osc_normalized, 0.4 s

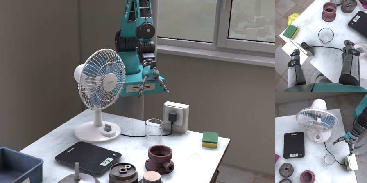R 52 485 194, 6 67 -74, 100 -8 1, 106, tips 0 -64 122, 19 62 123, 0 62 123, -19 62 123. Camera 638 1860 738, -33 -88 -34, -94 34 2

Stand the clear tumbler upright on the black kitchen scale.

[0.124, 0.183, -0.246, 0.085, 0.000, -0.054, -1.00, 0.000, 0.000, 0.000, 0.000, 0.000, 0.000, 0.000, 0.000, 0.000, 0.000, 0.000, 0.000]
